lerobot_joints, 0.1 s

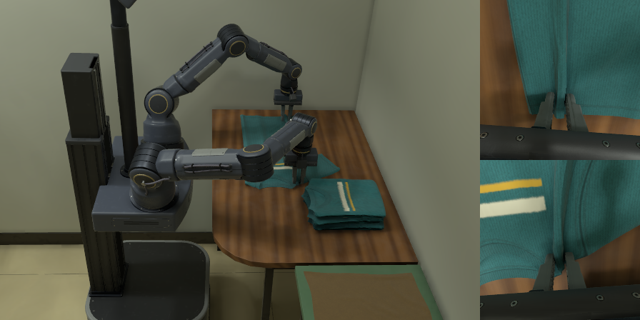R joints 12 71 61 76 105 -85 -33, 548 -39 14, 1 0 -100, 100 0 1, 15. L joints -7 49 -43 74 13 57 61, 546 387 14, 0 3 -100, -100 1 0, 16. Torso joints 411. Base. Camera 267 -1585 1163, 4 82 -57, 100 -3 3
{"right_j1.pos": 11.5, "right_j2.pos": 70.8, "right_j3.pos": 61.0, "right_j4.pos": 75.9, "right_j5.pos": 105.3, "right_j6.pos": -84.8, "right_j7.pos": -33.3, "right_grip.pos": 14, "left_j1.pos": -6.9, "left_j2.pos": 48.6, "left_j3.pos": -43.1, "left_j4.pos": 74.4, "left_j5.pos": 12.7, "left_j6.pos": 57.2, "left_j7.pos": 61.2, "left_grip.pos": 15, "t1.pos": 411.4, "forward.pos": 0.0, "left.pos": 0.0, "turn_left.pos": 0.0}

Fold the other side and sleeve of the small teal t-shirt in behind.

{"right_j1.pos": 11.8, "right_j2.pos": 70.9, "right_j3.pos": 60.8, "right_j4.pos": 76.5, "right_j5.pos": 105.2, "right_j6.pos": -84.5, "right_j7.pos": -33.1, "right_grip.pos": 10, "left_j1.pos": -6.9, "left_j2.pos": 48.6, "left_j3.pos": -43.1, "left_j4.pos": 75.0, "left_j5.pos": 12.7, "left_j6.pos": 56.7, "left_j7.pos": 61.1, "left_grip.pos": 10, "t1.pos": 411.0, "forward.pos": 0.0, "left.pos": 0.0, "turn_left.pos": 0.0}
